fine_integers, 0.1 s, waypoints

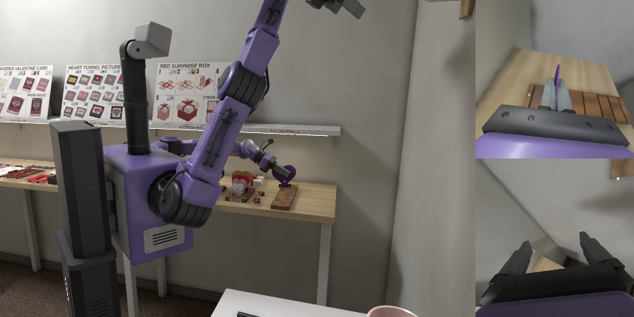R 547 -276 674, 89 -11 -44, -25 -93 -27, 94. L 745 150 89, 56 -69 -46, -78 -63 -1, 6. Base. Camera -241 -913 496, 55 80 -23, 83 -56 0
54713,-27646,67352,-25283,5502,-16049,9400,74487,14957,8893,21258,-10221,13006,582,0,0,0

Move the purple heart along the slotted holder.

54755,-27679,67391,-25280,5510,-16050,9400,69714,9740,10893,21619,-10466,12517,0,1,-3,2
